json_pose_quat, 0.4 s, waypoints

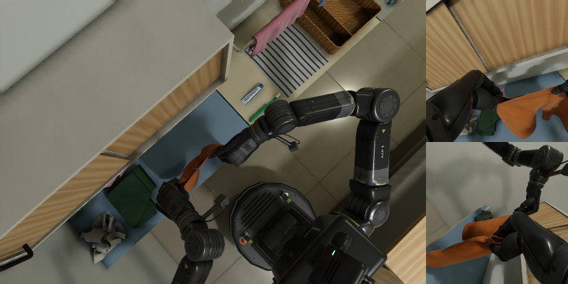R 494 -27 313, 39 30 -87, -22 95 23, 0, tips 14 28 123, 21 41 122, 4 42 123, -13 50 123, -28 89 109. L 533 139 363, 27 -21 -94, -95 -21 -23, 0, tips 16 -42 125, 21 -54 127, 4 -46 125, -12 -47 122, -28 -49 110. Base. Camera 476 50 1179, 8 -9 -99, -71 -70 0
{"right": {"position": [0.494, -0.027, 0.313], "rotation": [0.212, -0.085, 0.964, 0.136], "gripper": 0.000, "thumb": [0.014, 0.028, 0.123], "index": [0.021, 0.041, 0.122], "middle": [0.004, 0.042, 0.123], "ring": [-0.013, 0.050, 0.123], "little": [-0.028, 0.089, 0.109]}, "left": {"position": [0.533, 0.139, 0.363], "rotation": [0.005, -0.757, 0.629, -0.175], "gripper": 0.000, "thumb": [0.016, -0.042, 0.125], "index": [0.021, -0.054, 0.127], "middle": [0.004, -0.046, 0.125], "ring": [-0.012, -0.047, 0.122], "little": [-0.028, -0.049, 0.110]}, "base": [0.000, 0.000, 0.000]}

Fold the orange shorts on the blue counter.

{"right": {"position": [0.505, -0.050, 0.320], "rotation": [0.191, -0.064, 0.969, 0.146], "thumb": [0.017, 0.045, 0.118], "index": [0.019, 0.032, 0.117], "middle": [0.005, 0.039, 0.120], "ring": [-0.012, 0.044, 0.120], "little": [-0.028, 0.089, 0.110]}, "left": {"position": [0.527, 0.128, 0.343], "rotation": [0.025, -0.709, 0.689, -0.149], "thumb": [0.019, -0.074, 0.108], "index": [0.019, -0.032, 0.117], "middle": [0.005, -0.038, 0.121]}}
